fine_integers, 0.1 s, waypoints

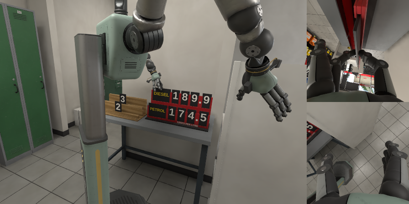R 355 -562 382, 58 8 -81, 0 -100 -10, 126, tips 0 -75 145, 23 74 147, 0 74 147, -23 74 147. L 517 309 256, 22 -52 -82, 84 53 -11, 2, tips 0 10 144, 23 -84 143, 0 -10 146, -23 -79 145. Base. Camera -238 -831 529, 49 82 -28, 86 -50 4
35471,-56213,38238,-29033,472,-9290,12610,0,-7531,14509,2303,7364,14674,0,7364,14674,-2303,7363,14674,51671,30872,25588,12280,23226,-5149,221,0,1032,14426,2303,-8372,14328,0,-959,14643,-2303,-7919,14499,0,0,0

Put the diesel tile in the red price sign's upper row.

35384,-56173,38292,-29024,476,-9293,12610,0,-7528,14510,2303,7360,14675,0,7360,14675,-2303,7361,14675,51653,30821,25679,12281,23227,-5141,2802,0,2557,14427,2303,-9819,13336,0,-2245,14646,-2303,-9411,13551,10,-38,1
